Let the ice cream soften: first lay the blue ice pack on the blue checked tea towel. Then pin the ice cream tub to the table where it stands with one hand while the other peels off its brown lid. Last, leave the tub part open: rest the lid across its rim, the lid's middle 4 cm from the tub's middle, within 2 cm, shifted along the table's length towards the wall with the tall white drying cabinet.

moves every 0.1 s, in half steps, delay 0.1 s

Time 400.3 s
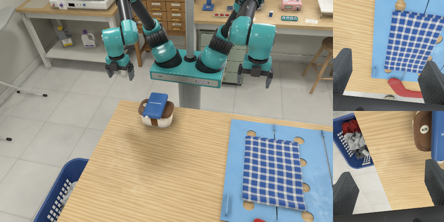C546 R433690496500600500596500471094 L571672448499600500596501471094

hold
R494500505 L488504505
R482500513 L473512512499500501500
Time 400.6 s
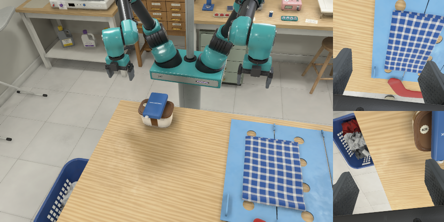C546 R433690496500600500596500471094 L571672448499600500596501471094

R469500523 L450522522496498501500
R461500531 L429530533493498501500
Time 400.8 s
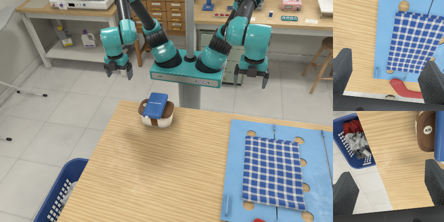C546 R431690498500600500596500471094 L567674450499600499596501471094

R459500532 L415534541493498501500
R469500526 L411538542494498503500
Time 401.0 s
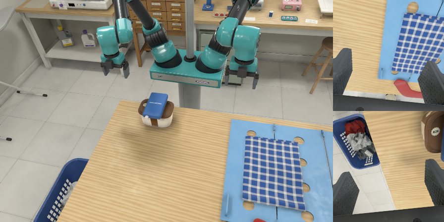C546 R426690501500600499596500471094 L558677454499600496596500472094

R481500515 L406540543494498503500
L406538543494498503500
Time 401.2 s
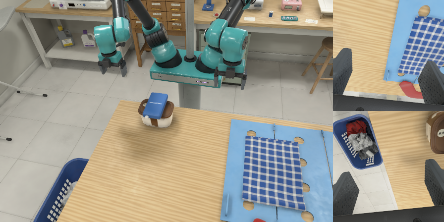C546 R423690504500600499596500471094 L548682459498600494596500473094

R499500501 L406540540493498504500
L408540542491498502500
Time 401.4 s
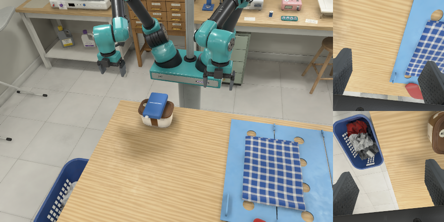C546 R423690504500600500596500471094 L535687464497600491597500474094

L408538542493498501500
L408538542494500503500
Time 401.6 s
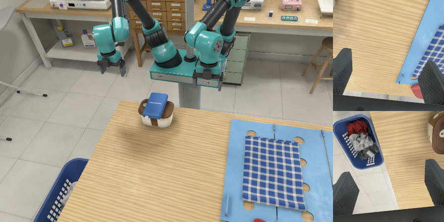C546 R423690504500600500596500471094 L525691469498599488597499475094

L406540543494500503500
L409538543494498503500
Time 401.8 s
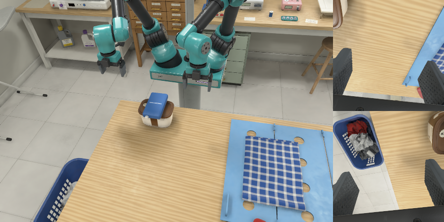C546 R423690504500600500596500471094 L517695472497599486597500475094

L406540543493498504500
L408540542493498504500
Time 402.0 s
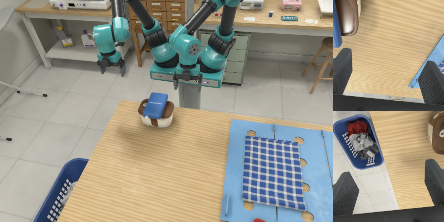C546 R423690504500600500596500471094 L507699477496599484597500476094

L408538542494498503500
L408538542493498501500
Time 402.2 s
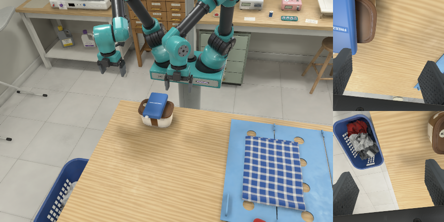C546 R423690504500600500596500471094 L494705483496598481597500477094

L411538542491498502500
L414536539494498503500
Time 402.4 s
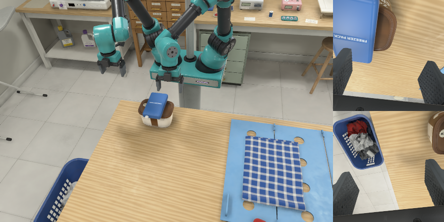C546 R423690504500600500596500471094 L487708486496598478598499478094

L427530533497500503500
L448522523497500503500
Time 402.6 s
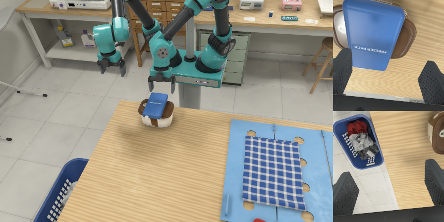C546 R423690504500600500596500471094 L477712490495597476598499479094

L471512513
L488506505499500501500
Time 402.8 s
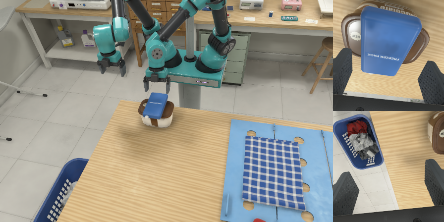C546 R423690504500600500596500471094 L472714493495597475598500479094

hold
hold
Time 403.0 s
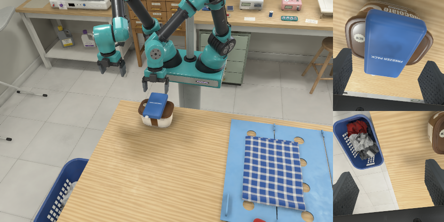C546 R423690504500600500596500471094 L472714493494597475598500479094

L500500497
L499504490
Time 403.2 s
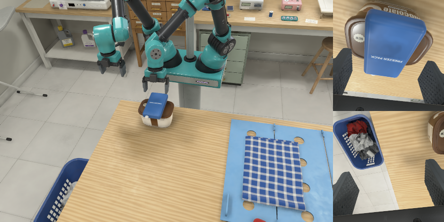C546 R423690504500600500596500471094 L472714493494597475598500479094

L497510479500502500500
L494518464500504500500
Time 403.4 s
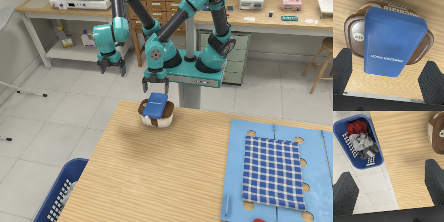C546 R423690504500600500596500471094 L472715491494597475598500479094

L493526457500504500500
L493528463500504500500
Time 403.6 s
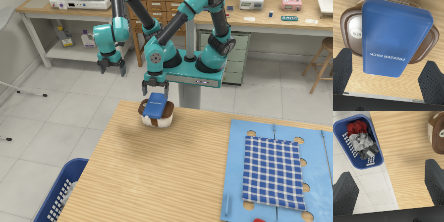C546 R423690504500600500596500471094 L471718486494597475597500477094

L495530474
L496526487
